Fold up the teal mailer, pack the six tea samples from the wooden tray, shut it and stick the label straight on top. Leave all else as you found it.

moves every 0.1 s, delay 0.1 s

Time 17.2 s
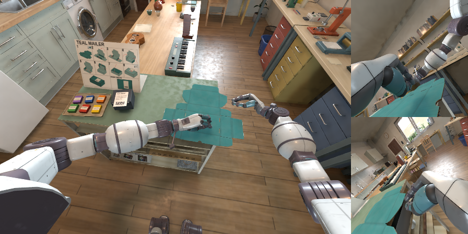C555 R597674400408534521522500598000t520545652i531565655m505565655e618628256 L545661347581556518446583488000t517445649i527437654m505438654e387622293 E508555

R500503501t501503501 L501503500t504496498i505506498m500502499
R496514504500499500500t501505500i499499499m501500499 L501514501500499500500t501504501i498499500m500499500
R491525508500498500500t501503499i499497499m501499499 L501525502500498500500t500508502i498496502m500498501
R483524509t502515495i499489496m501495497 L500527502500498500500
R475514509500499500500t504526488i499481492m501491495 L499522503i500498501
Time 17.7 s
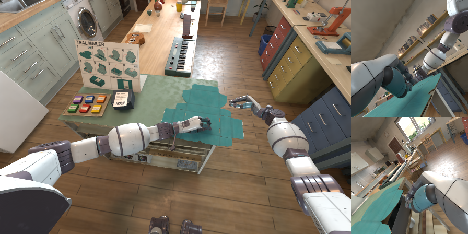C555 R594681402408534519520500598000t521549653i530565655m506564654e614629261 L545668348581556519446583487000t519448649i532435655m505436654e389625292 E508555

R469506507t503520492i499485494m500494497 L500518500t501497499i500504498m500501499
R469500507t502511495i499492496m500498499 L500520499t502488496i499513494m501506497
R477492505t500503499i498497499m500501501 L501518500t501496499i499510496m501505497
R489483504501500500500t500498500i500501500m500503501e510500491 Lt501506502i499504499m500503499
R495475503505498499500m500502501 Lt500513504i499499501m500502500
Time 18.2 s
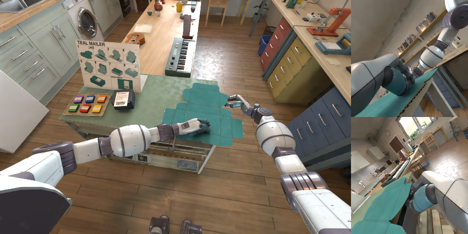C555 R580681406408534518520500598000t521551652i530564654m506561653e608632265 L545672349579558520444582487000t520439647i533435655m505434655e391626292 E508555

R494471503511494497500
R488474504517491495500i500499500
R483481504522488494500t501506498i500496498m500498499
R481485501524487492500t503518493i499487495m500494497 Lt501503500i499510496m501506497
R483483499525487490500t503523490i499485493m501493496 Lt502492495i498518492m501511494
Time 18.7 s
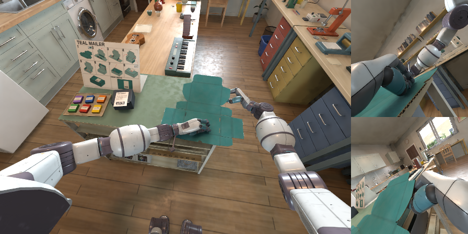C555 R574668406409537515504471596000t520550652i531563654m506563654e607632265 L545672349579558520444582487000t520438647i533432656m505433656e391626292 E508555

R487478497526487488500t502514494i499490496m501496498 Lt503488493i498521490m502513493
R491474494525488488500t501506498i499496498m500499500 Lt503492496i496515493m502512494
R495475491523489487500t500498500i499501500m499502501e508496500 Lt502497499i493508497m502510495
R497478488522490487500t500497501i500502501e511496496 Lt500505504i493504499m501507497
R497479486521492487500t501503499i500497499m500500499 Lt500509505i495503499m501506498
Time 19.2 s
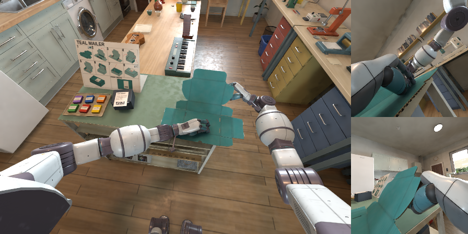C555 R569657402416551517474434571000t520550651i531563654m506562653e604631269 L545672348580557519445582487000t521433644i534439654m505434655e391627291 E508555

R496480484521493486500t503517494i499488495m501495498 Lt501513506i497503499m501505498
R496480481522493484500t504526489i498482492m501492496 Lt501514506i497503499m501505498
R495480479523494484500t504521491i498486493m501494497 L503512501
R494483476523495483500t503515495i496491496m500496498
R492486473520493483500t503515494i494493496m500495497e516501475 Lt502513506i498505498
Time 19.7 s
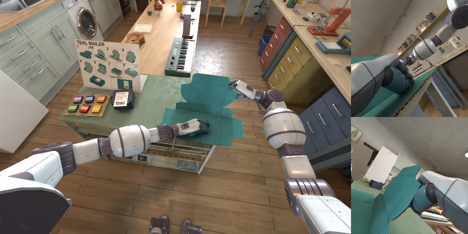C555 R567646392430564532446423535000t520555650i534559653m506562653e610633260 L545673348580557519444582487000t520433645i532435655m505433656e391627291 E508555

R485490471505484488500t504517493i496489495m500494497e520488495
R479496469490478492500t506519492i498486493m501493496
R480505472488484496500t507522491i498483492m501492496
R483514474t507525489i498482491m501491495
R486519478t507526488i497482491m501490495
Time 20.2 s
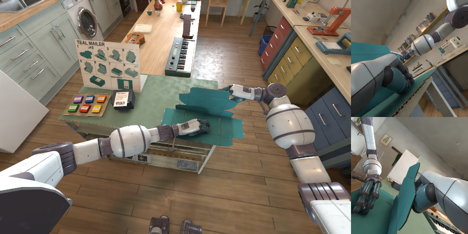C555 R558644375435574517428433517000t519556650i532560653m506563653e618629256 L545673348580557519445582487000t520433646i532435655m505433656e391627291 E508555

R490520483
R492522491i499481491
R493524497t508525488
R495529507i499480490
R498532515e489502515
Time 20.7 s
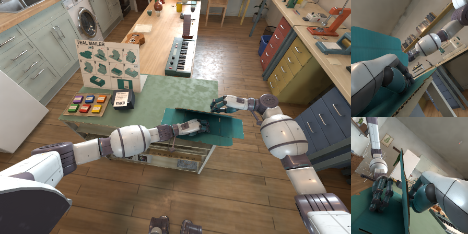C555 R553655368435574516428433517000t517556650i529562654m506563654e615634249 L545673348580557520444582487000t520433646i532435655m505433656e391627291 E508555

R499523511
R501511502t506522489i498483491m501491495
R500505497500500499500t505515493i499488495m500494497
Rt504508496i499492497m500494498
Rt503501499i500497499m499497499
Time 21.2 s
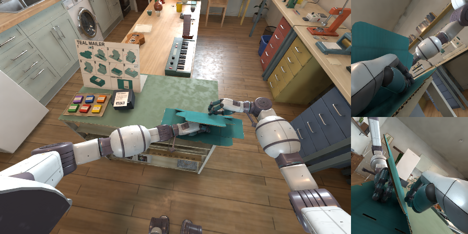C555 R552663371435574516428433517000t518556650i532561654m505563654e612635252 L545673348580557520444582487000t520433646i532435655m505433656e391627291 E508555

Rt501493501i499503501m500500501
Rt501494501m500501501
Rt501495501m500501501
Ri501503501
Rm500499500
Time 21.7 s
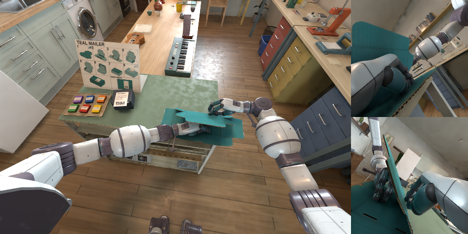C555 R552663371435574516428433517000t518549651i531563654m505563655e612635251 L545673348580557520444582487000t520433646i532435655m505433656e391627291 E508555

Rt501502500i501500500m500498499
R500502500i500499500
Rt502503500i499498500m501498499
hold
Rt501500501i499500500m501499500
hold
Rt502503499i500498499m500498499
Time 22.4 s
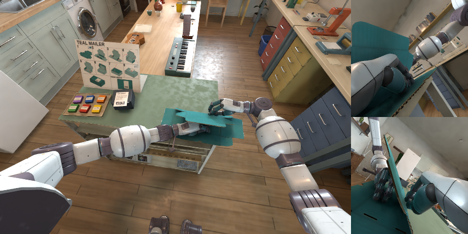C555 R552663370435574516428433517000t519550652i531563655m506562655e612635251 L545673348580557520444582487000t520433646i532435655m505433656e391627291 E508555

Ri500498499
hold
Rt502503500i499497499
hold
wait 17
R500502502
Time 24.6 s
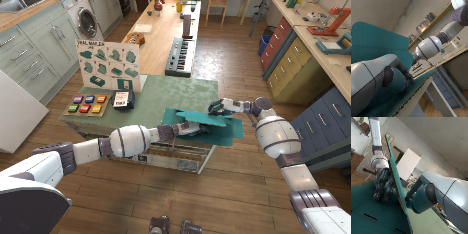C555 R552663370435574516428433517000t519551652i530563655m505562655e612635251 L545673348580557520444582487000t520433646i532435655m505433656e391627291 E508555

R502499510
R504496519
R505497525t503504499i499496498m501500499
R507502526t503505499 L503509501
R514507524t503506499i499495498 L503495501
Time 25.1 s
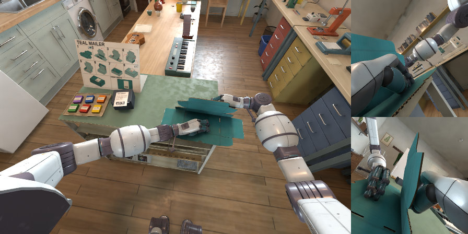C555 R553662378435574515428433517000t520551652i530563655m506563654e611633258 L545673348580557520444582487000t520433646i532435655m505433656e391627291 E508555

R522510521m500498499 L503480502500500499500
R529508516500500501500t503507498i500494497 L501473507500503504500m501504498e491479519
R533503512501499501500t503508497i500493497m500497498 L496477512499506511500t502511505i498505498e489461538
R531502508501499501500i500492497 L494487515499508513500t502510505e492451547
R526502504500499501500t502500500i500497499m500499499 L494496515498508514500t503509505i498506498m501505498e499449548
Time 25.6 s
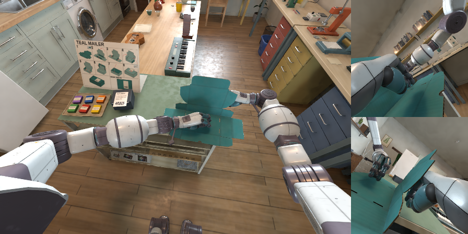C555 R567664387433573515429431515000t520552652i530564654m506563654e609627270 L544663351575565515436576490000t520434646i532436655m505434656e387618299 E508555

R523501502500499502500t501498501i500499500m501500500 L494500515498508515500t503509504m501505497e503447547
R522501500500499502500t501498500m501500500 L495500514499508515500t503508504i498507497e508444547
R519504497500499501500m500499500 L495501514499508515500t502512505i498505498m501504498e514442545
R516506494500499501500m499500500 L494501515498508515500t501515506i499502500m501503499e519441543
R513508493500500502500 L494501516498508516500t501516505i499501500e524441540
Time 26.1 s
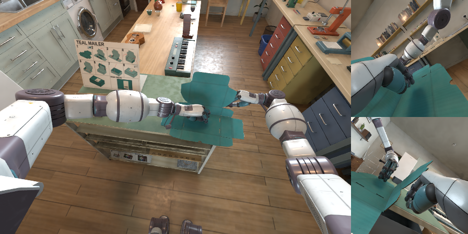C555 R578664387430570515431428513000t520550652i531564655m506563654e611622275 L541663359557582505418557500000t519434646i532436655m505434655e390591323 E508555

R512510492500500502500 L494503515498509517500i500501500e529444536
R507505495 L495504518499510518500t500515504m501502499e539442535
Rt502501500 L495508518499510519500e546444532
L496513513499506514500t499514503i500499500
Ri499498499 L497517505499502507500i501498500
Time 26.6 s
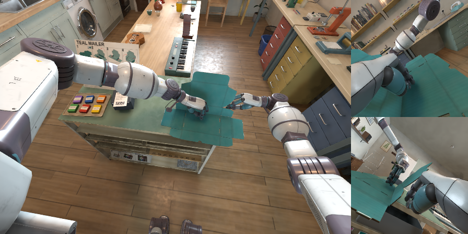C555 R582667384428568515433427513000t520550652i531564655m506563654e612622275 L537667368531595497406531514000t519438646i533437655m505436655e407563341 E508555

L498518500t498514504i501497501
R499499500t502502500 L500513499t498513503i502496501m500499500
L499512499t497513504i502495502
Lt497513503
Lt497513504
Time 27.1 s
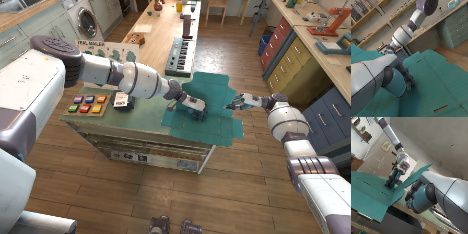C555 R582667385428568515433427513000t520550652i530564655m506564654e612622276 L537671369528596497405528514000t520440644i534439655m505437653e412562343 E508555

Rt501501500
hold
Lt500498501i500500499m500501501
R501500502 Lt502485496i498509496m501506498
R501500503i500499500 Lt504479494i497514494m501508497
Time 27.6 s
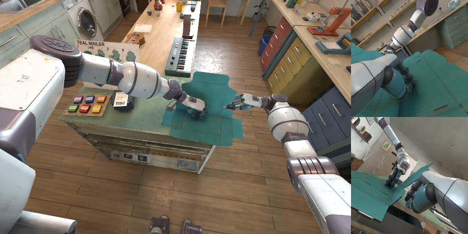C555 R582667384428568515433427513000t520550652i530564655m506564654e612622275 L537671369528596496405528514000t518448647i534437655m505436653e412562343 E508555

Lt504480493i497515494
Lt503482494i496514494m501507497
Ri500498499 Lt503483494i494511495m501507497
Lt503484493i493510494
R503502499 Lt503483492i493511494m501508496
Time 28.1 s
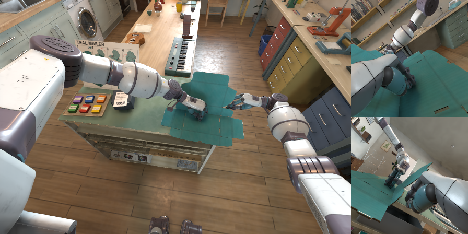C555 R582667385428568515433427513000t520550652i530564655m505564654e612622276 L537671369528596496405528514000t521439647i536442653m505437653e412562343 E508555

R509507493 Lt503483492i493513493m501509496
R512506487500501500500 Lt503486493i495513494m501509496
R510501481500502500500 Lt502492497i496508497m501506498
R505496477500504500500 Lt501499499i496503499m501504499
R500494474500506501500e515516453 Lt500506501i496498501m500501500
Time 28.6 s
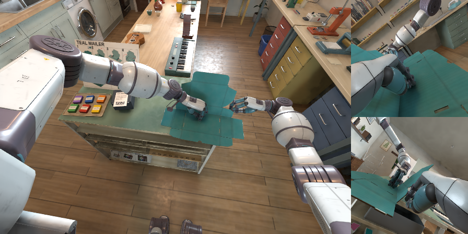C555 R586668378429569516433427515000t520550652i530564655m505564654e615624269 L537671369528596496405528514000t520438648i535442653m505437653e412562343 E508555

R494494474500507501500t502501500i500498499 Lt499512503i498495502m500500501
R488494475500507501500 Lt499511503m500500501
R481495478500507501500 Li501496502m500499502
R477496481500508501500 Lt499510503i501496501
R473498487500508501500 Lt499510502i502496501m499498502
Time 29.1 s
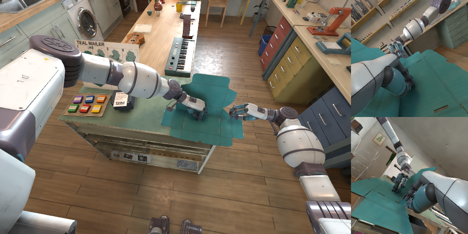C555 R580665365432569525435428524000t520550652i530564654m505564654e620632243 L537671369528596497405528514000t519441647i533439655m505437653e412562343 E508555

R471499494500507501500 Li502495501
R471501499500507501500e490511481 Lt498510502
R474503503501508501500e490510484 Lm499497503
R477505507501508501500 L498511500i502493502m499496503
R479506510500508501500 Lt498509502
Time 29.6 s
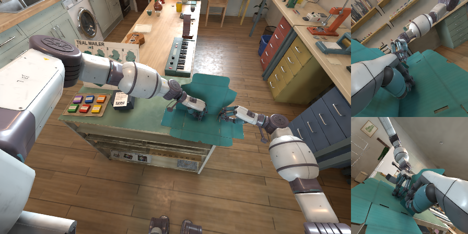C555 R566664363436568535440427533000t520550652i530564654m505563654e616638229 L537671368528596497405528514000t518444647i533441654m504437652e412562343 E508555

R485505510500506500500
R493504506 Lt500500501i501499500m500499502
Lt502487496i499508496m500504499
Lt505475491i496517491m501508497
Lt505475490i496515491m501509496
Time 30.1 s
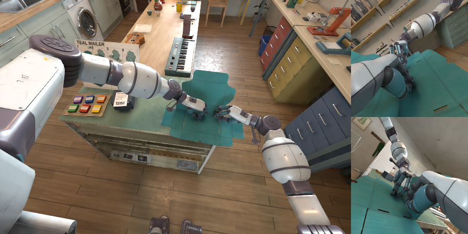C555 R561665366439568540442427537000t520550652i530564654m506563654e611641228 L537671368528596497405528514000t517445647i533443653m504437652e412562343 E508555

Li499513492
R498493499499498499500 Lt510476491i504514492m503509497
R496478496498495496500
R492471488499494492500
R487478477502495488500 Lt510478491i503516492m503512496
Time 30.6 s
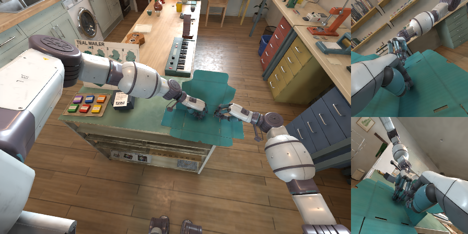C555 R560659364440572536437430535000t520550652i530564654m506563654e615639228 L537670368528596497405528514000t514442648i526441653m503434654e412562343 E508555

R481492464507498484500e522487466 Lm503512495
R477505453512502482500e517490448 Lt511477491i503517492m503513495
R474513447515504480500 Lt509481492i502515493m502511496
R472515445516505480500 Lt507488495i502510496m501509497
R472514446517505480500e495495437 Lt506495497i504505498m501506498
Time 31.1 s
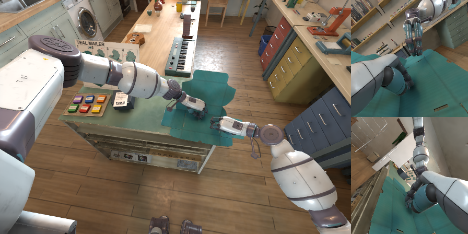C555 R549659342467580551417450526000t520550652i530564654m505563654e625632208 L536670369528596497405528514000t514441648i526441653m504434654e411562343 E508555

R472516446517504480500e479501434 Lt506502500i505501500m501503500
R476521453514504482500 Lt503509502i502495502m500500501
R482529465511504485500 Lt502509503i501494503
R489540480507502490500 Lt502508502m499499502
R497547495503501496500 Li501493503
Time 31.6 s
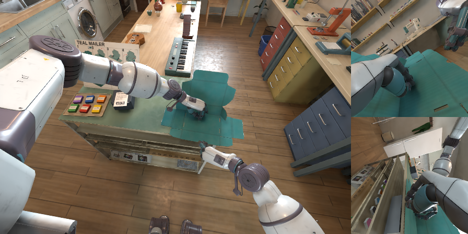C555 R538671318497569572407472523000t520550652i530564654m505564654e614633175 L537671369528596497405528514000t517444648i532441653m504434654e412562343 E508555

R503541509e502503510 Lt504495498i500504498m500504499
R505525519 Lt505482493i498516492m501508497
R504510523 Lt506475489i498520489m502510495
R504501523 Lt506476490i496515491
R503491517 Lm502509496
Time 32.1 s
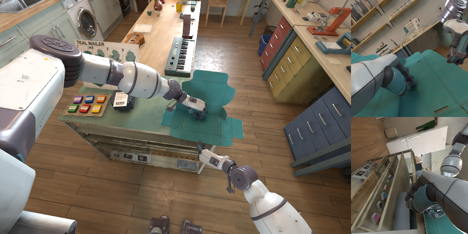C555 R538684325499568573406474523000t520550652i530564654m505564654e613635180 L537671369528596497405528514000t517440647i530442653m504436653e412562343 E508555

R502478509 Li502516492
R510473504496499503500m500497500e513493505
R525475502489496510500m500499500e544474519
R531477505483494513500e556465531 Lt511479492i502517492m504513495
R522476510480493510500e543473540 Lt509482492i503516492m503511495
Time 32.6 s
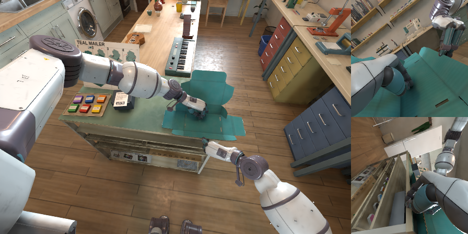C555 R545674327490575565408469522000t520550652i530564654m506565656e621632186 L537670368528596496405529514000t514439647i527440653m503434654e412562343 E508555

R510475514480493507500 Lt507489495i503511495m503509497
R504478518479493506500 Lt505496498i502505498m501506498
R505481522479493505500 Lt505503501i504500501m501504500
R507485526481493505500m500501500 Lt501511503i500494503m500502501
R506490523485495504500 Lt501512503i500493503m500501501
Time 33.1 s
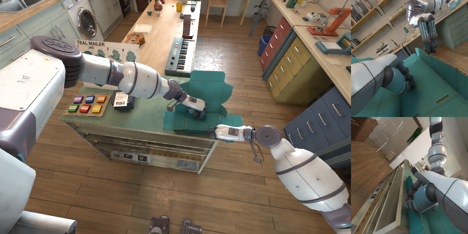C555 R549664334474591532409466522000t520550652i530564654m506562654e635624210 L537671369528596497405528514000t517440647i532442653m504433655e412563343 E508555

R503496514
Li501494502
R501499502499500500500 Lt501507502i502495502
Lt503496499i500505498m501505499
Lt505483494i498516493m502509497
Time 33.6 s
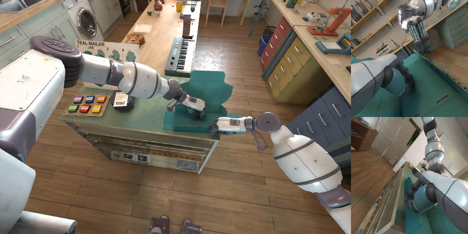C555 R550662338470593521409466522000t520550652i530564654m506563654e635624222 L537671369528596497405528514000t517446648i533435656m504433655e412563343 E508555

R501501506 Lt506475489i497521489m502512494
R503501513 Lt505477490i496517491m502512495
R504502518
R504503519 Li504516492m504513495
R503504516 Lt511480491i503516492
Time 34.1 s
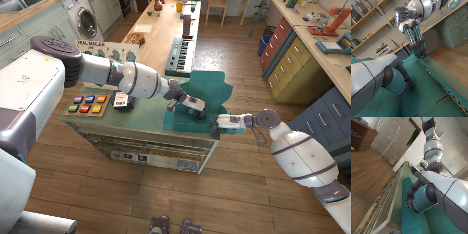C555 R551662343470593521409466522000t520550652i530564654m506563654e634624225 L537671369528596497405528514000t513440647i526442652m502433654e412563343 E508555

R503505512
R502504508 Lm503514494
Lt509485494i502512494m502512495
Lt507492497i503507497m501509497
Lt505499500i502502500m501506499
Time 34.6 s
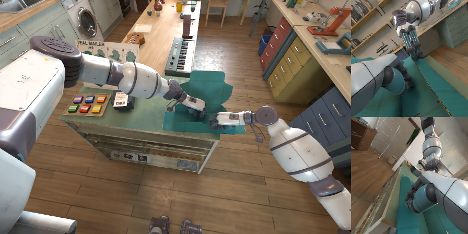C555 R552663346470593521409466522000t520550652i530564654m506563654e632625229 L537671369528596497405528514000t517439647i531443652m504433655e412563343 E508555

Lt502506502i499496502m501504500
Lt502511503i500493503m501502500
Lt502510503m500502500
Lt501509503
Lt501509503
hold
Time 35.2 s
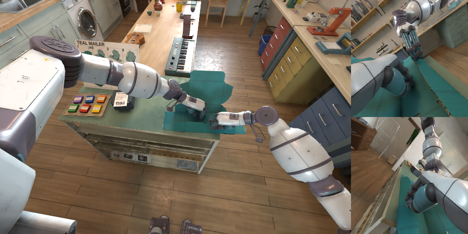C555 R552663346470593521409466522000t520550652i530564654m506563654e632625228 L537671369528596497405528514000t517443648i532441653m504433655e412563343 E508555

Li502494502
Lt503496499i500503499m501506499
Lt505483493i499513494m502510496
Lt507475489i497519490m502513494
hold
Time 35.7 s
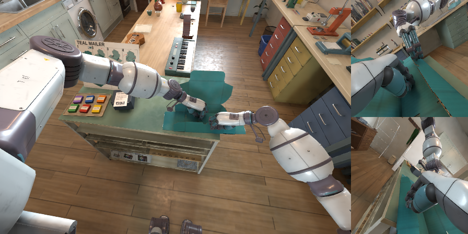C555 R552663346470593521409466522000t520550652i530564654m506563654e632625228 L537671369528596497405528514000t518443648i534440654m504434654e412563343 E508555

Lt506481492
Li503514493m503513495
Lt510480492
Lt511480491
Lt511480491i503515493m503514494
Lt510485494i503511495m503512495
Lt508492497i504507498m502509497
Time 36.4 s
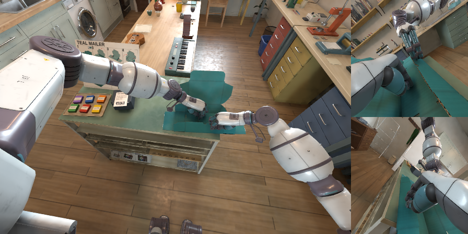C555 R552663346470593521409466522000t520550652i530564654m506563654e632625229 L537671369528596497405528514000t513439647i526442652m503433655e412563343 E508555

Lt506499500i503502500m502506499
Lt503507502i500496502m501504500
Lt502511503i501493503m501502501
hold
Lt502510503m500502501
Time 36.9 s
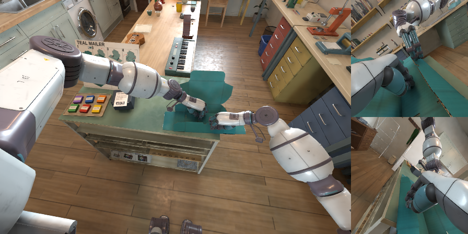C555 R552663346470593521409466522000t520550652i530564654m506563654e632625229 L537671369528596497405528514000t517441648i531441653m504433655e412563343 E508555

Lt501508502i501496501
Lt502502501i500501500m500503500
Lt504488496i499511495m501507497
R499501497 Lt506477491i497519491m502511495
R498497488 Lt506475489i497519490m502513494
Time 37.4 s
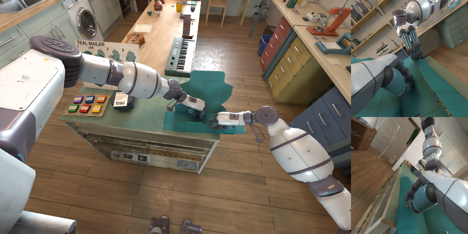C555 R552663346470593521409466522000t520550652i530564654m506563654e632625229 L537671369528596497405528514000t518445648i533438655m504434655e412563343 E508555

R496497480501500500500
R495500476502501499500 Li504519491
R494507475507503498500
R494515476515505497500 Lt511477491
R498517477516505499500 Li503519490m503513494
